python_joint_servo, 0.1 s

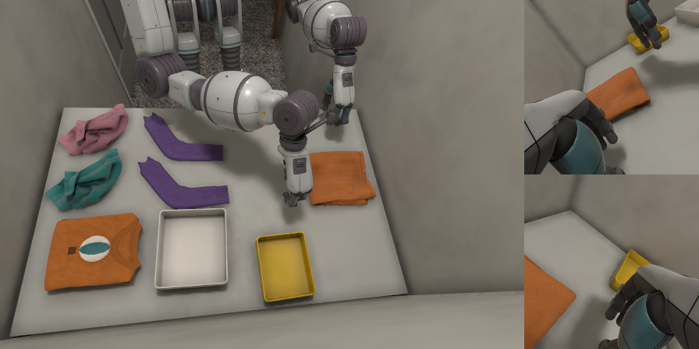R joints 43 4 -35 93 1 -95 42, 704 37 91, -14 1 -99, 98 -15 -14, 31, tips 22 32 153, 30 83 155, 6 84 154. L joints 3 20 2 130 18 -84 8, 497 272 81, 0 0 -100, -100 6 0, 38, tips 21 -29 154, 30 -87 155, 6 -87 154. Torso joints 547. Base. Camera 935 -236 822, -35 25 -90, 34 93 13
right.servo_j([0.746, 0.066, -0.611, 1.624, 0.016, -1.667, 0.736])
right.gripper.move(0.031)
right.move_thumb(0.022, 0.032, 0.153)
right.move_index(0.030, 0.083, 0.155)
right.move_middle(0.006, 0.084, 0.154)
left.servo_j([0.059, 0.350, 0.035, 2.275, 0.308, -1.459, 0.147])
left.gripper.move(0.038)
left.move_thumb(0.021, -0.029, 0.154)
left.move_index(0.030, -0.087, 0.155)
left.move_middle(0.006, -0.087, 0.154)
torso.move(0.547)
base.move(0.000, 0.000, 0.000)

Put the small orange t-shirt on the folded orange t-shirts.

left.servo_j([0.109, 0.336, 0.030, 2.220, 0.301, -1.464, 0.122])
left.move_thumb(0.021, -0.028, 0.153)
left.move_index(0.030, -0.087, 0.154)
left.move_middle(0.006, -0.088, 0.154)
